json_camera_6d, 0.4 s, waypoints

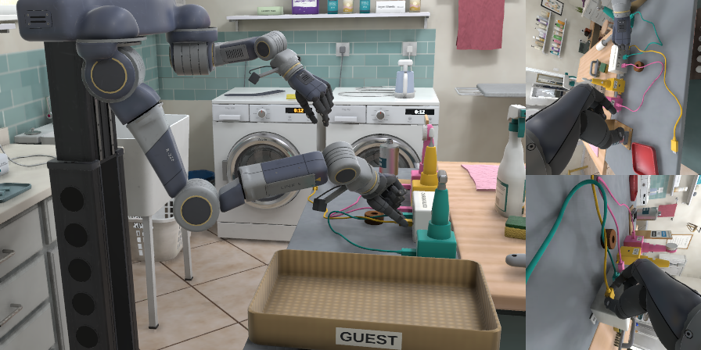R 309 100 1381, 72 69 9, 13 -26 96, 3, tips 15 35 124, 15 63 125, 6 45 63, -10 43 56, -22 42 51. L 150 -144 1647, 36 80 48, -59 -21 78, 16, tips 15 -25 124, 15 -69 126, 6 -43 74, -10 -41 66, -21 -39 59. Base. Camera 517, -2 -96 -27
{"right": {"position": [0.309, 0.100, 1.381], "rotation": [-0.684, 0.677, 0.272, 0.126, -0.258, 0.958], "gripper": 0.003, "thumb": [0.015, 0.035, 0.124], "index": [0.015, 0.063, 0.125], "middle": [0.006, 0.045, 0.063], "ring": [-0.010, 0.043, 0.056], "little": [-0.022, 0.042, 0.051]}, "left": {"position": [0.150, -0.144, 1.647], "rotation": [-0.727, 0.560, -0.397, -0.587, -0.206, 0.783], "gripper": 0.016, "thumb": [0.015, -0.025, 0.124], "index": [0.015, -0.069, 0.126], "middle": [0.006, -0.043, 0.074], "ring": [-0.010, -0.041, 0.066], "little": [-0.021, -0.039, 0.059]}, "base": [0.000, 0.000, 0.000]}

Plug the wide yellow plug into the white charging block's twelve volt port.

{"right": {"position": [0.323, 0.102, 1.371], "rotation": [-0.681, 0.678, 0.276, 0.132, -0.257, 0.957], "gripper": 0.000, "thumb": [0.018, 0.061, 0.113], "index": [0.020, 0.036, 0.114], "middle": [0.006, 0.045, 0.063], "ring": [-0.011, 0.043, 0.056], "little": [-0.021, 0.041, 0.051]}, "left": {"position": [0.150, -0.144, 1.647], "rotation": [-0.727, 0.560, -0.397, -0.587, -0.207, 0.783], "gripper": 0.015, "thumb": [0.015, -0.026, 0.124], "index": [0.015, -0.069, 0.125], "middle": [0.006, -0.044, 0.074], "ring": [-0.010, -0.041, 0.066], "little": [-0.021, -0.039, 0.059]}, "base": [0.000, 0.000, 0.000]}
